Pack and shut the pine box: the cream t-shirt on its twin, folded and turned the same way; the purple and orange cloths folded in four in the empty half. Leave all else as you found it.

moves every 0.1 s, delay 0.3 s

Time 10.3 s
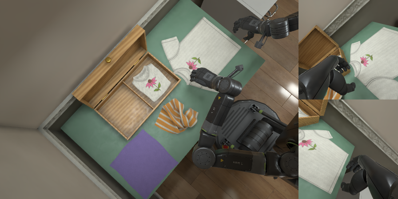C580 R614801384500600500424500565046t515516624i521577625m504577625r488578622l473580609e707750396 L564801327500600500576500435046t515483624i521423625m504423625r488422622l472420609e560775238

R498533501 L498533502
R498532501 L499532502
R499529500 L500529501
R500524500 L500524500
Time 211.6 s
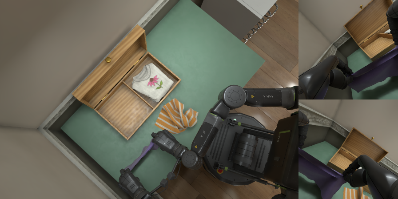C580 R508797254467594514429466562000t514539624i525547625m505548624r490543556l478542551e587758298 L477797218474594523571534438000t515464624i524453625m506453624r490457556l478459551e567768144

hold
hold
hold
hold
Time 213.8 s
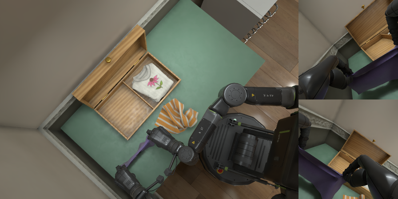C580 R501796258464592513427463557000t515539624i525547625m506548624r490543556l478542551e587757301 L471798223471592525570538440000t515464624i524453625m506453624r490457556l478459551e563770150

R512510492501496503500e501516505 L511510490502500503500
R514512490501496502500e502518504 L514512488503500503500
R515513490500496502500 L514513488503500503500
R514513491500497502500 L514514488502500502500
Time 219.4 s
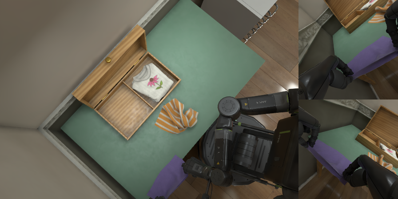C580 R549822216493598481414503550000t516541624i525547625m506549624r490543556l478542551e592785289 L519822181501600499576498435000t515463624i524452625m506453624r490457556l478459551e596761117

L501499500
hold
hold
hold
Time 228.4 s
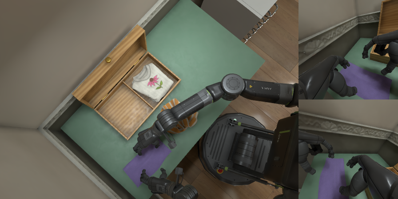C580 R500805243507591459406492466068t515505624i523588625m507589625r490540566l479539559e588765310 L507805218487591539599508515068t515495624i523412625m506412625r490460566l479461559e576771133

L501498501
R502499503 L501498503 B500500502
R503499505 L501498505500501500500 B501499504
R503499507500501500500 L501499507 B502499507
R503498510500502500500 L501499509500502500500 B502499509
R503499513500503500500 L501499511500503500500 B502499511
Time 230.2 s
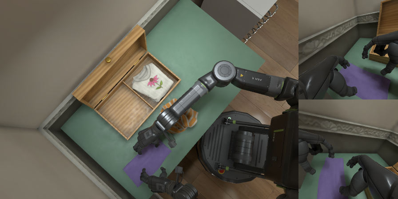C580 R501805244507591459406492467068t515505624i523588625m507589625r490540566l479539559e578764326 L507805219487591539599508514068t515495624i523412625m506412625r490460566l479461559e579774137

R507499525500505500500 L501498524500506500500 B505496525
R507499525500505500500 L501498524500506500500 B505496525
R507498524500505500500 L502498523500505500500 B505497524
R507499523500505500500 L502499522500505500500 B505497523
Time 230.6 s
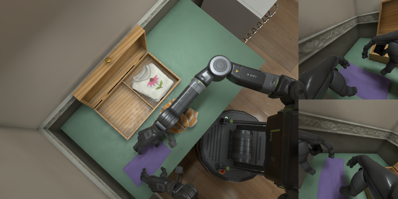C580 R501805244507591459406492467068t515505624i523588625m507589625r490540566l479539559e574762331 L507805219487591539599508514068t515495624i523412625m506412625r490460566l479461559e580776138

R506499522500505500500e508496518 L501499521500505500500e491499511 B504497522
R506499521500504500500 L501499520500504501500 B504497521
R505498520500504500500 L502498519500504501500 B504497520
R505499518500504500500 L502499517500504500500 B504498518
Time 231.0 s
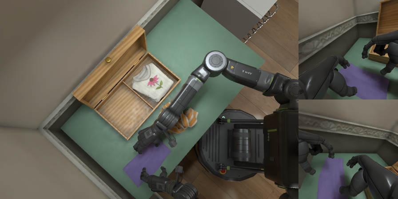C580 R501805244506591459406492467068t515505624i523588625m507589625r490540566l479539559e569761335 L507805220488591539599507514068t515495624i523412625m506412625r490460566l479461559e582777139

R505500516500504500500 L501499516500503500500 B503498517
R505499515500503500500 L501499514500503500500 B503498515
R504499512500502500500 L502499512 B503498512
R503498510500502500500 L501498510500502500500 B502498510
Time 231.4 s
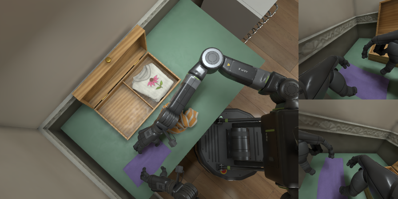C580 R501805245506591459406492468068t515505624i523588625m507589625r490540566l479539559e566761338 L507805220487591539599508514068t515495624i523412625m506412625r490460566l479461559e583777140

R503499508 L501499508500502500500 B501499508
R503499506500501500500 L501499506 B501499506
R502499504 B501500503
hold
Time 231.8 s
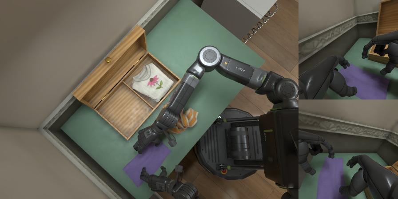C580 R501805245506591459406492467068t515505624i523588625m507589625r490540566l479539559e564761340 L507805220488591539599508514068t515495624i523412625m506412625r490460566l479461559e584777141

L501499500
R501498500
hold
hold
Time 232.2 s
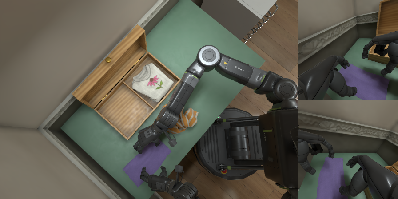C580 R501805245507591459406492467068t515505624i523588625m507589625r490540566l479539559e563761340 L507805220487591539599508514068t515495624i523412625m506412625r490460566l479461559e583777141

hold
R499502498500497500500 L501502500500497500500
R498506496500494500500 L502506500500494500500
R497509494500492500500 L503509501500492500500
R497510494500491500500 L503510501500491500500
R496511493500490500500 L502511501500490500500
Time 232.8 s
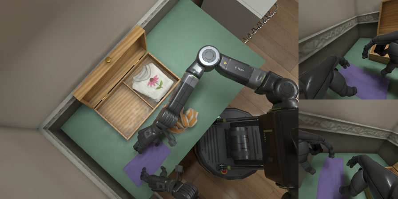C580 R500806244508591459407492464068t515505624i523588625m507589625r490540566l479539559e563762339 L507806220486591539598508518068t515495624i523412625m506412625r490460566l479461559e583778142

R495512493500489500500 L502512501500489500500
R495512492500488500500 L503512501500488500500
R495513492500488500500 L503513501500488500500
R496513492500488500500 L503513501500488500500
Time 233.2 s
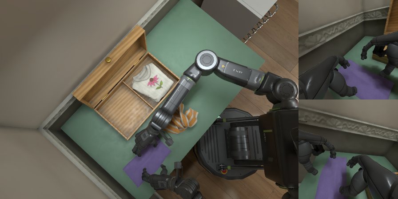C580 R498810242514591461413492451068t515505624i523588625m507589625r490540566l479539559e561765335 L507811220481591536595507531068t515495624i523412625m506412625r490460566l479461559e583782144

R495513492501488500500 L503513501500488500500
R495513492501488500500 L503512501500488500500
R495512492500489500500 L502513501500489500500e496506511
R496514493500490500500 L501514501500490500500
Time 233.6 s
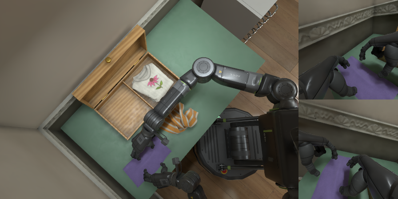C580 R496816238521591464422493437068t515505624i523588625m507589625r490540566l479539559e560771327 L508816220475591533588507547068t515495624i523412625m506412625r490460566l479461559e582786148

R497515494500491500500 L500515500500491500500
R498517495500493500500 L501517500500493499500
R498516495500495501500 L500516500500495500500
R500513497 L500513500
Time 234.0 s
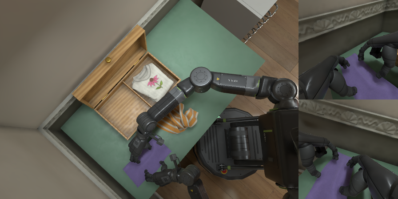C580 R495822236526591468432494427068t515505624i523588625m507589625r490540566l479539559e558776318 L508822220471591529581507559068t515495624i523412625m506412625r490460566l479461559e581789152

R501509499 L501510501
R501504501 L501505501
hold
hold
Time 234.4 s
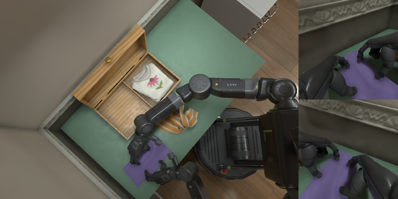C580 R494828234527591469436493424068t515505624i523588625m507589625r490540566l479539559e559779313 L508828220470591528578507562068t515495624i523412625m506412625r490460566l479461559e581792154

R501501500501500499500t500504500i500498500m500497500 Lt500497500i500503500m500503500
Rt500510500i500492500m500491500 Lt500492500i500508500m500508500
R501501500t500512500i500488500m500488500 Lt500488500i500512500m500512500
Rt500507500i500498500m500497500 Lt500492500i500503500m500503500r500500499
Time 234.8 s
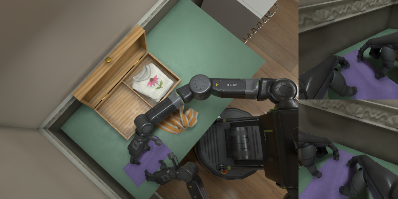C580 R494828234527591470436494424067t515506624i523588625m507588625r490540566l479539559e559779312 L508828220470591528578506562067t515494624i523413625m506412625r490460566l479461559e582793154

Rt500521497i499492499m499491498r500500498l500500498 Lt500478497i499509499m500509498r500500497l500500498
Rt502533491i499485497m499484496r500500497 Lt501465491i499516497m500516495
Rt502534489i499481496m499482495l500500497 Lt502465489i499518496m499518495r500500497l501500497
Rt499487503i501503501m500502502r500500502l500500502 Lt501481494i499513497m499513497r500500497
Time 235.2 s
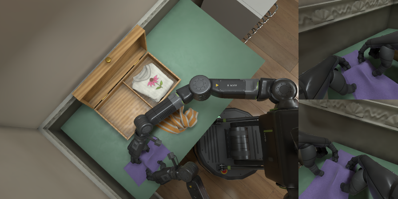C580 R494829234528591470436494424046t516519624i523579625m507579624r490540566l479539559e559779312 L508828220470591528578506562046t516482624i523422625m506421625r490460565l479461559e581793154

R501499501m500510504r500500502l500500502 Lt498526507i501489503m500489505r500500502l500500502
Rt498474506i501510502m500513505 Lt497535508i502485503m501484505r500500502
Rt499490501m500511504r500500501l500500501 Lm501483504
Rt499495500 Lt499509501i501496500m501488502r500500502l500500501
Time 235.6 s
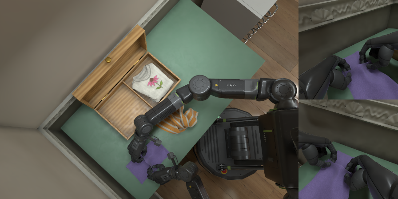C580 R494829234528591470436494424028t516528623i523572625m506570623r490540565l479539559e559779312 L508829220470591528578507562008t517458619i522436623m506436622r491460563l479461557e581793154

R500499500t499497500m500507502 L500499500t499502500i500501500l500500501
Rt500499500
R501500500t500501500 Lt499500500m500499501
Rm500502501 Lm499501500
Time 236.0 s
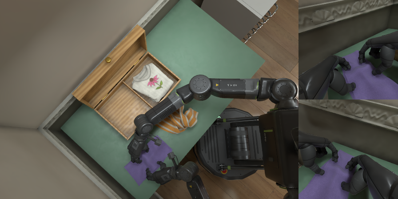C580 R494828234527591470435494424044t515517624i524575625m507577626r490540566l479539559e559779312 L508828220470591528578507562047t516483624i524424625m507419626r491460566l479461559e581793154

Lt499499500m499503500
Rm499501500 Lm499504500
Rm499500500 L501500500
Lt499498500m500504499
Rm500499500 Lm500504499
Lm500504499
Rm500498500 Lt499498500m500503499
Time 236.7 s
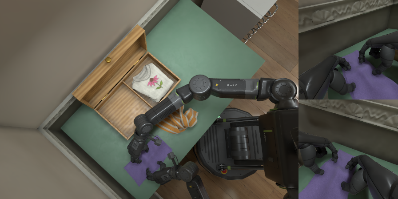C580 R494828234527591470436494424044t515518624i524575625m506578626r490540566l479539559e559779312 L508828220470591528578507562045t515483624i524425625m506422626r491460566l479461560e581793154

hold
Rm500497499
hold
R502501500499500501500m499497499 L500499500m500499500
R502502500497500502500 L500497500499500501500
R502502501497500502500 L500496500
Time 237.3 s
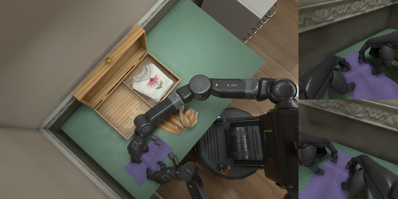C580 R494828234527591470436494424043t515518624i524575625m507577625r490540566l479539559e559779312 L508828220470591528578507562042t515482624i524425625m506426625r491460566l479461560e581793154

R502503500
Rm501500500
Rt499500501m501501501 Lt500501500
Rt498500501
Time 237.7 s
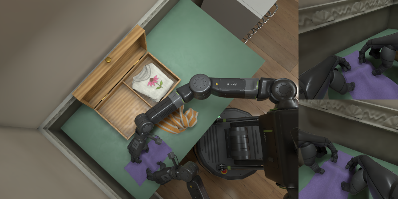C580 R494828235526591467436491424041t516518624i524575625m506575625r490540566l479539559e559780314 L508827220469591527578508562042t514481624i524425625m506425625r491460566l479461560e581792154

Lt501501500
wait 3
Rt497500500
L500499499
hold
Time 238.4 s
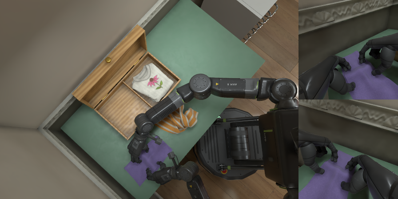C580 R494828235526591467436491424042t516518625i524575625m506576626r490540566l479539559e559780313 L508827220469591527578508562042t515482624i524425625m506425625r491460566l479461560e581792154

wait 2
Rt498503500i500498500m500496500
R502504500499500501500t499505500i500495500m500494500
Rm500494499
R502504499499500502500t499506499i500495500m500494499
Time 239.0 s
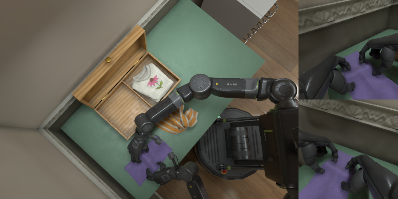C580 R494828234526591467436491424041t516518625i524575625m506575626r490540566l479539559e559780313 L508827220469591527578508562042t515482624i524425625m506425625r491460566l479461560e581792154

Ri500496500m500494500
R502504499498500502500t499506499i500495500
Ri500495500m500495500
R502504499498500501500i500495500m500495500
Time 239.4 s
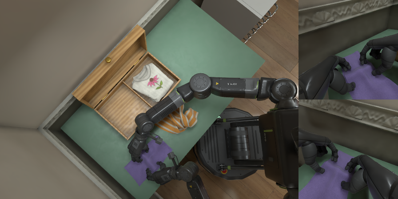C580 R494828235525591467436490424032t516521624i524569625m506567625r490540566l479539559e559780314 L508827220469591527578508562042t515482624i524425625m506425625r491460566l479461560e581792154

R502504499498500501500t498504500i500495500m500494500
Rt498504500i500495500m500494500
R502504500499500501500t498505500i500495500m500494500
R502504499499500501500t498506500i500495500m500494499
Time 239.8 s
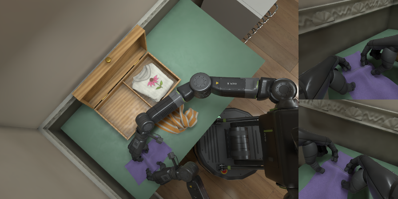C580 R494828234524591465436487424024t517523624i524562625m507562626r490540566l479539559e560781315 L508827220469591527578508562042t515482624i524425625m506425625r491460566l479461560e581792154

R502504500499500502500t498506500i500495500m499496499
Rt498506500i500495500m499499499
R502505500499500501500t498507500i500495500
Rt498508500i500494500
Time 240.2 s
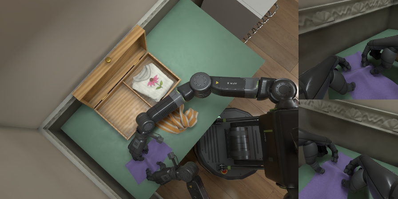C580 R494828234522590463436485425016t517526625i524556626m507557626r490540566l479539559e560782316 L508827220469591527578508562042t515482624i524425625m506425625r491460566l479461560e581792154

Rt498508499i500494499
R501504499t497509499i500495499
R501504499t497509499
hold
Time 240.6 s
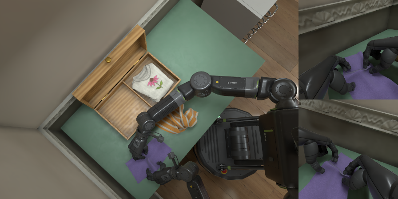C580 R494828235522590463436484425007t518531625i524550626m506557625r490540566l479539559e560782316 L508827220469591527578508562042t515482624i524425625m506425625r491460566l479461560e581792154

Rt497506498i499497499
Rt498517494i497492497m500494498r500500498l500500499
Rt500530487i494486493m499488494r500500497l500500497
Rt502539480i492482490m499483491l501500497 L501499500
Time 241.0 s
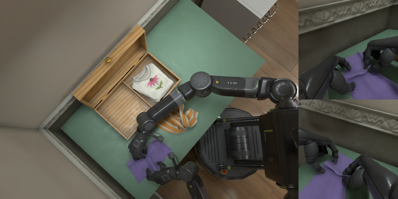C580 R494828234522590463436484425004t518534626i525549625m506557625r490540566l479539559e560782316 L508827220469591527578508562042t515482624i524425625m506425625r491460566l479461560e581792154

Ri492482491m499485492r500500497
Rr500500497l501501498
Rl500500498
Ri492480490r500500497l500500498
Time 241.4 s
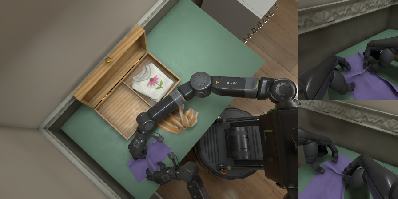C580 R494828234522590462436484425000t518536625i525550626m504552623r491540563l479539557e560783316 L508827220469591527578508562042t515482624i524425625m506425625r491460566l479461560e581792154

Rl500500498
Rr499500497l500501498
Rr499501498l500501498 L501500503500498501500
Rr500501498l500501498 L502501507499496501500
L503503507499497501500
